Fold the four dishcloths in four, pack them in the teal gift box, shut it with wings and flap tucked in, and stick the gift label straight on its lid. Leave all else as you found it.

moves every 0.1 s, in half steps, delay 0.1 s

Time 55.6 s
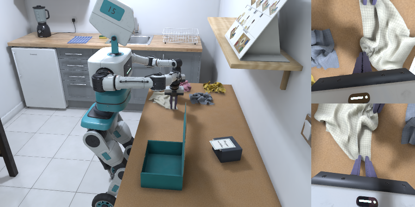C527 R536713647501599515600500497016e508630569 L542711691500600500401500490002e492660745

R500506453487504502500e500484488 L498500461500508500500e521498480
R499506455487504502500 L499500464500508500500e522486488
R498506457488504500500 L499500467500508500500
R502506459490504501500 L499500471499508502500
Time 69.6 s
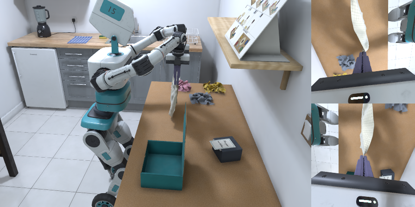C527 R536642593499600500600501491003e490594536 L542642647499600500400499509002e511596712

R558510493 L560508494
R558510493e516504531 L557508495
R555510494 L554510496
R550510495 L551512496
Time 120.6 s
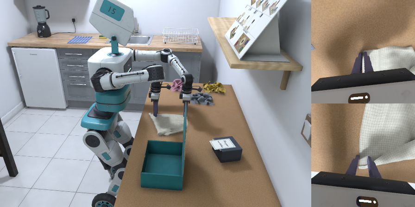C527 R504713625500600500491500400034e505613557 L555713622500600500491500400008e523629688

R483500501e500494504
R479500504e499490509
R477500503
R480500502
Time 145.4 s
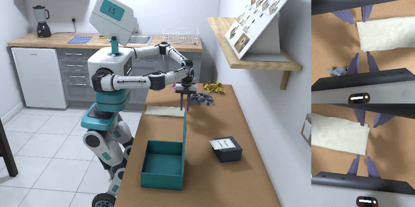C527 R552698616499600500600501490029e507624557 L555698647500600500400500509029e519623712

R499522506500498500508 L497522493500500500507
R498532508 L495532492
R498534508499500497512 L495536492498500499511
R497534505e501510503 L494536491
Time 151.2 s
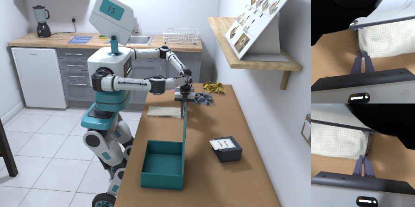C527 R551713618500600500600500490009e507631560 L554714645500600500400500509012e520630710

L502506501501500498494
hold
R499506497
hold
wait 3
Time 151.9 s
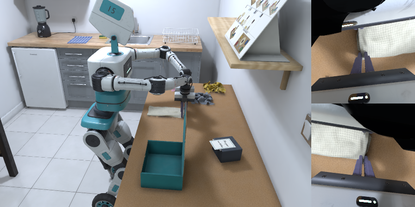C527 R551713618500600500600500491009e507631559 L554714645500600500400500509011e520630710

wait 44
L502504501
hold
hold
R498498499 L499496502
R496490500 L497488501
R492482498 L494478501
R491472499500500500495 L492470502
R492468502 L490470501
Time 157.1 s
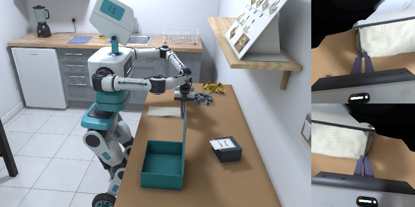C527 R550711618500600500600500491006e507629559 L553711645501600500400501509011e520628711

R492472502 L491472499
R493478500 L493478500
R496484500 L494484501
R497492501 L497492501
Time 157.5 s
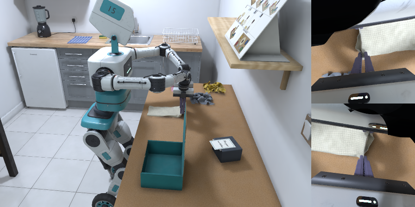C527 R549705618500600500600500491003e507626557 L551705645501600500400501509011e520625712

R500498500
hold
hold
hold
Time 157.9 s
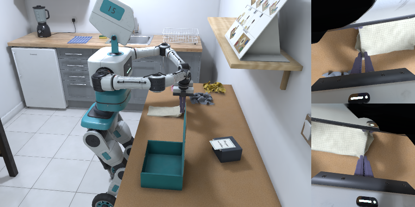C527 R548704618500600500600500491003e507626557 L551704645500600500400500509011e519625713

hold
R502506501 L503508499
R504510500 L506516499
R506514499 L507524500
R507516500 L507526500e502506492
R507516500e502504508 L507524500
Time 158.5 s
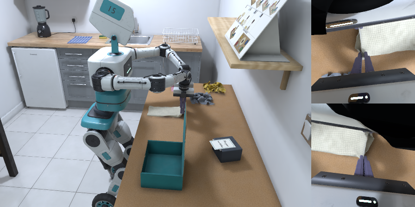C527 R549706618500600500600500491003e507627557 L552707645500600500400500509011e520627712

R506516499 L507520500
R506510499 L504516500
R503508499 L503512499500500500519
R502504501
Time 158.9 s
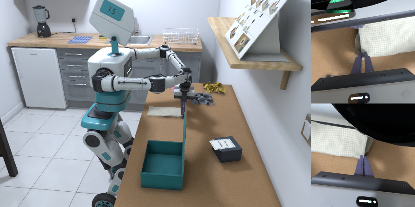C527 R550709618500600500600500491003e507628559 L553711645500600500400500509011e520628711

hold
hold
hold
hold
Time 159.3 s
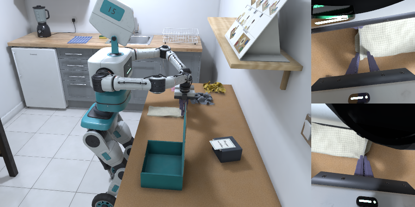C527 R551709618500600500600500491003e507628559 L553712645500600500400500509030e520629710

L500498500500500500512
L500494500
L496488500500500500511
L493480500
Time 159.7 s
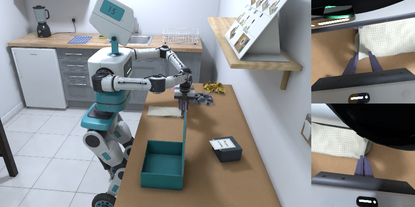C527 R551709618500600500600500491003e507628559 L553712645500600500400500509042e520628710

L491476499500500500511
L491478499
L494484499
L497492501
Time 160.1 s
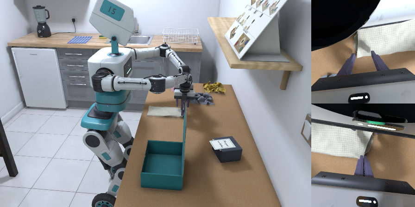C527 R551709618500600500600500491003e507628559 L551707645500600500400500509064e520626712

hold
L500500500
hold
R500502500
R501506498 L500496500
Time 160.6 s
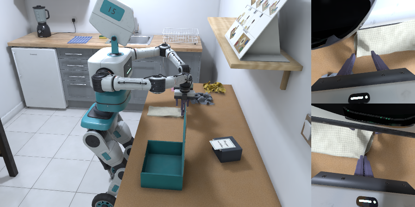C527 R551709618500600500600500491003e507628559 L551706645500600500400500509064e520626712

R503512499 L497494501500500500496
R504514500 L496490502
R503512499500500500523 L494490501500500500494
L494488501
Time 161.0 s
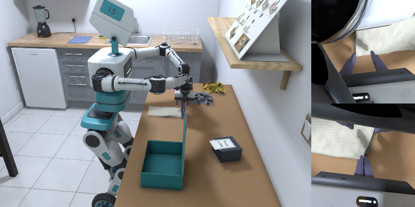C527 R551712618500600500600500491003e507630559 L551704645500600500400500509058e519625712

R503502499500500500528 L494490501
R500492500 L492494502
R499482502500500500533 L489496503
R497468501 L486496503
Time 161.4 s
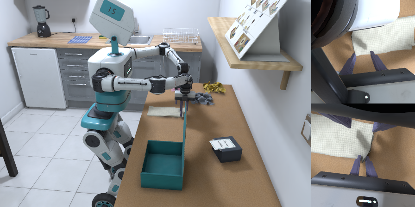C527 R551711618499600500600500491030e507630559 L549703645500600500400500509058e519624713

R496462500500500500504 L483498504
R493466500 L476500504
R490474501 L471500506e495492511
R487486502 L465500507e494490513
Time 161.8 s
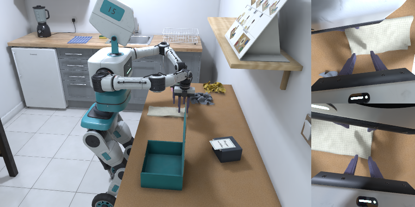C527 R550703618500600500600500491040e507626558 L544702646500600500400500509058e518624715

R482496503500500500505 L461500506
R474500505 L457502509
R466500505 L457500509
R459500505e494486482 L458500507
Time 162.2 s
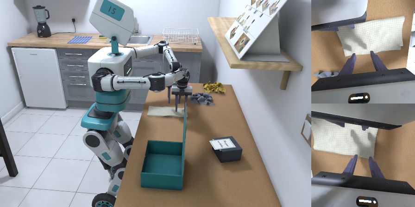C527 R545702619500600500600500491045e507625556 L536702648501600500400501509058e517622719

R455500505500500500504e497490486 L459500505
R451500507e497494489 L464500506
R451500507e497496489 L468500506
R451500507e496492488 L475502506
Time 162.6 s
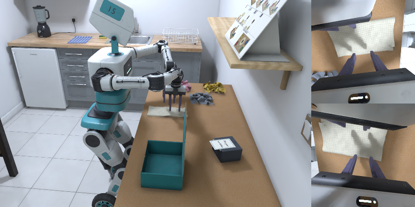C527 R535702621500600500600500491049e506623553 L527702649501600500400501509058e515622722

R454500507502500501505 L482500503
R456500506 L490500501
R463500508
R471500506
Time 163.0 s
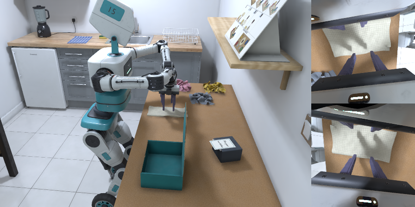C527 R525702622500600500600500491054e505622551 L524702650500600500400500509058e515622723

R479500504
R488500500499500502500
R496500500499500502503
hold
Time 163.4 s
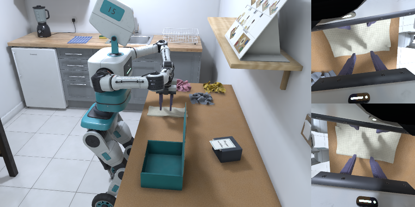C527 R521702622500600500600500491054e505621550 L524702650500600500400500509058e515622723

hold
hold
hold
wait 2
R504508500 L503508499
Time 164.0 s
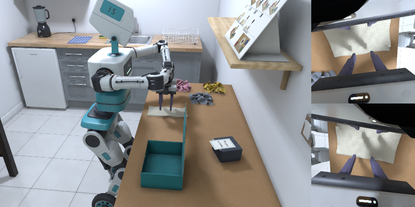C527 R521702622499600500600501491057e505621550 L524702650500600500400500509058e515622723

R508518498 L505516496
R509524496 L508522495
R509526496 L508526495
R508524498 L508526495
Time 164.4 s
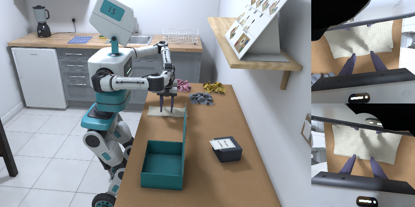C527 R523706622499600500600501491057e505623551 L525706649500600501400500509058e516624722

R506522499 L505524496
R503520499 L501520498
R500518500 L500516500e501502498
R500516500 L500514500e501500498
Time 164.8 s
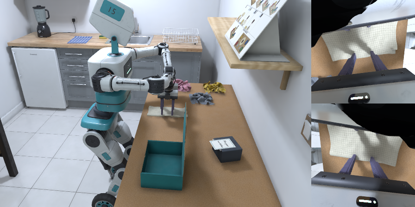C527 R524711622499600500600501491057e506626551 L526711649500600500400500509058e516627721

R500514500 L501512498
R500510500 L500512500
R500506500 L500508500
R500504500 L500504500
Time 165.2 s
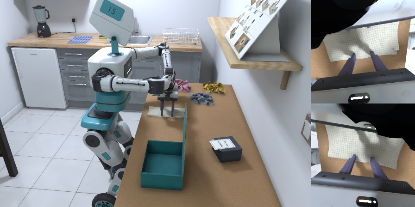C527 R524713622499600500600501491057e506628551 L526713648500600500400500509058e517627720

hold
hold
R500502500500500500497 L500504500500500500497
hold
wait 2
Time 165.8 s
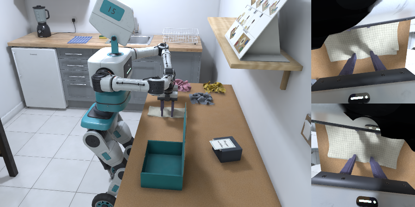C527 R524713622500600500600500491055e506628551 L526713648500600500400500509055e517627720

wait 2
R500502500500500500497 L500504500500500500497
hold
L500504500500500500497
hold
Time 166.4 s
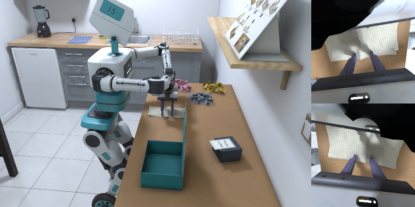C527 R524713622500600500600500491052e506628551 L526713648500600500400500509053e517627720

R500502500500500500497 L500504500500500500497
hold
hold
hold
R500504500500500500497 L499504502500500500497
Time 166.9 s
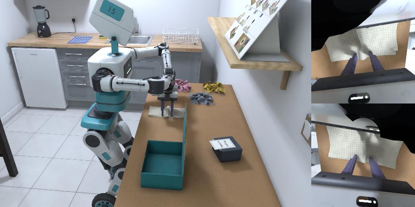C527 R524713622500600500600500491049e506628551 L526713648500600500400500509047e517627720

L501504503500500500496
R500502500500500500497 L502504501
hold
hold
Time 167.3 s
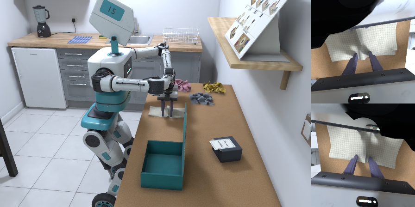C527 R524713622500600500600500491044e506628551 L526713648500600500400500509044e517627720

R501504498500500500497 L500504500500500500497
L500504500500500500496
R500502500499500502497
hold
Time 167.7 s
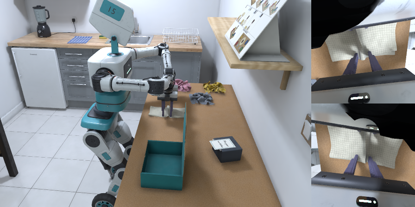C527 R524713622500600500600500490041e506628551 L526713648500600500400500509040e517627720

hold
hold
R500504500500500500497 L499504502500500500496
R500504500500500500508
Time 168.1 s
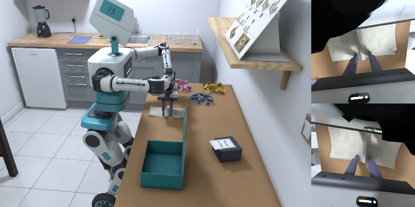C527 R524713622500600500600500490038e506628552 L526713648500600500400500509040e517627720

hold
hold
R500502500500500500497 L502504501500500500497
hold
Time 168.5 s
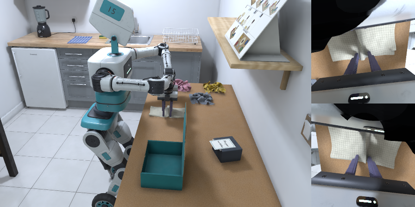C527 R524713622500600500600500490036e506628552 L526713648500600500400500509033e517627721

hold
hold
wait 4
R501504498500500500497 L500504500500500500496
hold
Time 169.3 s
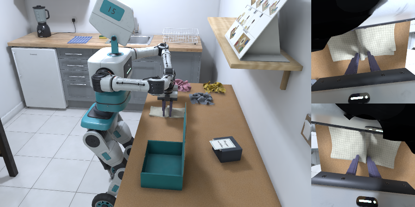C527 R524713622500600500600500490033e506628552 L526713648500600500400500509033e517628721

hold
R500504500500500500497
hold
hold
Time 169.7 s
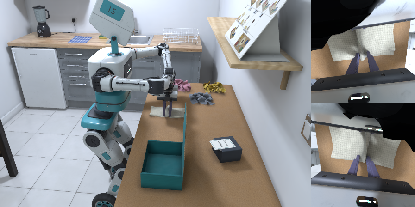C527 R524714622500600500600500490028e506628551 L526713648500600500400500509030e517628721

R500504500499500502497 L501504503500500500496
hold
L500504500500500500497
R498504499500500500497
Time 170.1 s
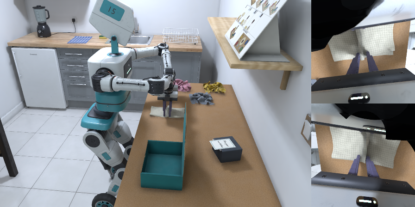C527 R524714622500600499600500490025e506628552 L526713648500600500400500509023e517628721

L500504500500500500497
R499504497502500501497
hold
hold
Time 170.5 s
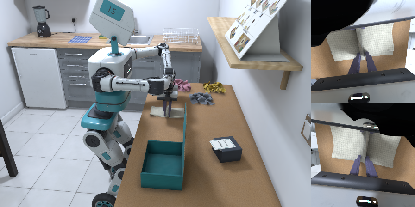C527 R524713622500600500600500490020e506628551 L526713648500600500400500509021e517628721

hold
R498504499499498502497 L499504502502500501497
hold
L500504500500500500500
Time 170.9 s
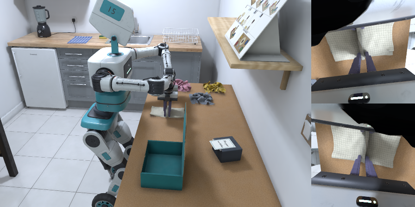C527 R524713622500600500600500491018e506628551 L526713648500600500400500509018e517628720

hold
R498504499500500500496 L500504500500500500496
hold
L501504503500500500497
hold
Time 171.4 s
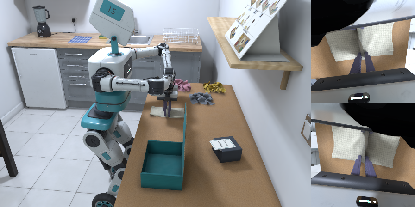C527 R524713622500600500600500491016e506628551 L526713648500600500400500509015e517628720

R498504499499500502495 L500504500500500500497
hold
hold
R498504499
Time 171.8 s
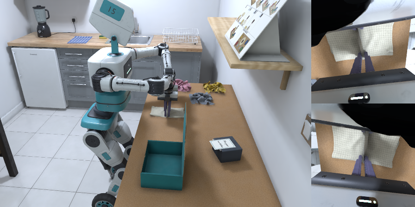C527 R524713622500600500600500491012e506628551 L526713648500600500400500509012e517628721

R498504499500500500496 L499504502500500500495
hold
R498504499
hold
L499504502502500501495
hold
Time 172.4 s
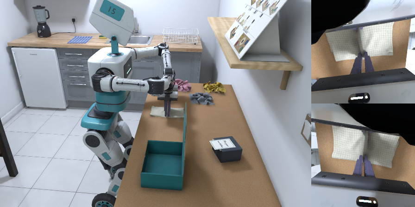C527 R524713622500600501600500490008e506628551 L526713648501600500400501510011e517628721

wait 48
L501502503
R498502499
hold
L499502502
hold
hold
R498494499e501490506 L499492502
